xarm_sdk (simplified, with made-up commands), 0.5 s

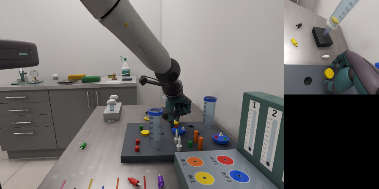R 599 274 36, 1 0 -100, 34 94 1, 25, tips 15 19 124, 15 75 125, 6 43 74, -10 40 66, -22 39 60. Base. Camera 594 -337 290, -19 95 -23, 98 19 -3
arm.set_servo_cartesian([599.5, 273.5, 36.5, 179.6, 0.2, 159.9])
arm.set_gripper_position(221)
arm.move_thumb(15.1, 19.1, 124.0)
arm.move_index(15.3, 74.7, 125.2)
arm.move_middle(6.3, 43.4, 73.9)
arm.move_ring(-9.8, 39.9, 65.9)
arm.move_little(-21.5, 39.2, 59.9)
base.move(0.0, 0.0, 0.0)

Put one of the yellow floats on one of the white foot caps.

arm.set_servo_cartesian([599.9, 274.0, 36.0, 179.6, 0.3, 159.9])
arm.set_gripper_position(0)
arm.move_thumb(16.2, 36.5, 120.9)
arm.move_index(16.6, 57.9, 122.3)
arm.move_middle(6.3, 43.4, 70.9)
arm.move_ring(-9.8, 39.9, 61.8)
arm.move_little(-20.5, 40.2, 55.8)
